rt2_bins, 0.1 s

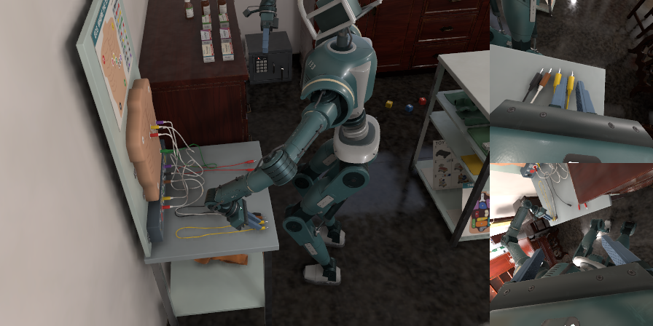R 323 -87 1177, -5 60 -80, 17 -79 -59, 110. L 239 461 772, -65 -22 -73, -32 95 0, 19. Base. Camera -22 1460 2028, 21 -71 -68, -97 -24 -4

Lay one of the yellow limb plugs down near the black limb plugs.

0 128 128 128 128 128 128 0 126 127 124 128 128 128 211 128 128 128
